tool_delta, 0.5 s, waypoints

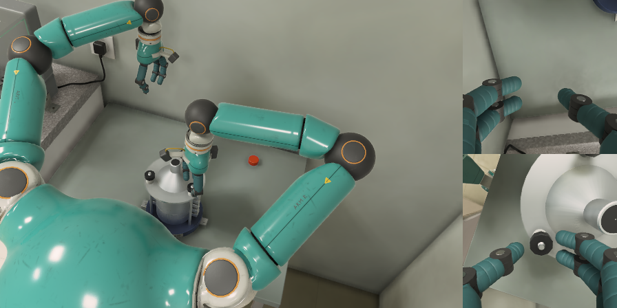R -1 783 596, -4 100 3, -24 -4 97, 33, tips 0 -25 145, 12 24 146, -12 25 147. L -143 735 909, 0 100 0, -44 0 -90, 37, tips 0 28 146, 12 -27 146, -12 -26 146. Base. Camera 999, 9 74 67, 99 -12 0

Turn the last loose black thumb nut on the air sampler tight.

R498501508501500372501i500500500m500501500 L500500500500500500501t500500500i500500500m500500500
